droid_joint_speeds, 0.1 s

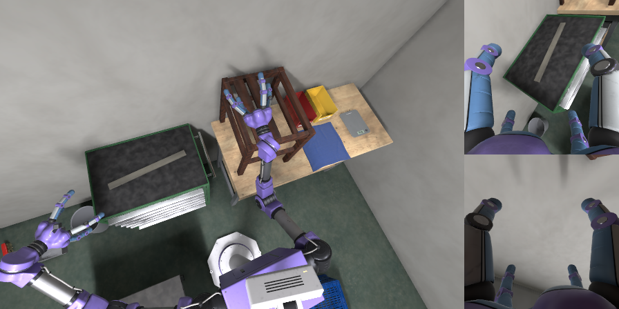R joints 53 -7 105 8 -62 -61, 797 -231 576, 97 -4 24, -1 97 22, 195, tips 0 -110 179, 110 0 179, 0 110 179, -110 0 179. L joints 42 69 64 -118 115 -164, 614 650 289, 58 -54 -62, -49 -83 27, 195, tips 0 110 179, 110 0 179, 0 -110 179, -110 0 179. Camera 280 141 1355, 30 -22 -93, -39 -92 9

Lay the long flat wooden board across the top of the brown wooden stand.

[0.32, -0.32, -0.50, 0.15, -0.63, -0.63, 0.00, 0.000, 0.000, 0.000, 0.000, 0.000, 0.000, 0.000, 0.000, 0.000, 0.000, 0.000, 0.000, 0.10, -0.27, -0.18, 0.00, -0.32, 0.00, 0.00, 0.000, 0.000, 0.000, 0.000, 0.000, 0.000, 0.000, 0.000, 0.000, 0.000, 0.000, 0.000]
